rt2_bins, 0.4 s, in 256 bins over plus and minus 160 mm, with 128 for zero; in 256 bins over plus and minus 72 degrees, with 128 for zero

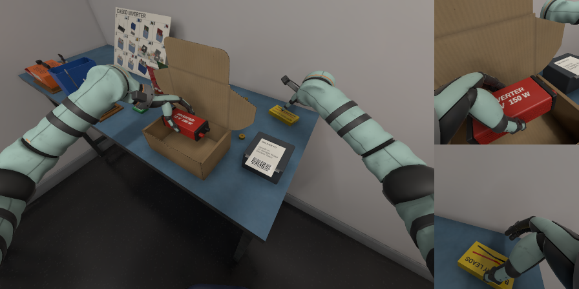R 765 -243 73, 37 29 -88, 68 -73 5, 70, tips 13 -2 104, 18 80 105, 3 81 105. L 583 126 125, -28 -47 -84, -86 51 0, 52, tips 13 -8 105, 17 -72 106, 3 -72 105. Base. Camera 210 5 462, 65 4 -76, 5 -100 -1

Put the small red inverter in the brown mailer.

0 128 128 128 128 128 128 35 128 128 128 128 128 128 128 128 128 133 125 101 128 128 128 137 128 129 129 128 127 128 128 128 128 128 128 128
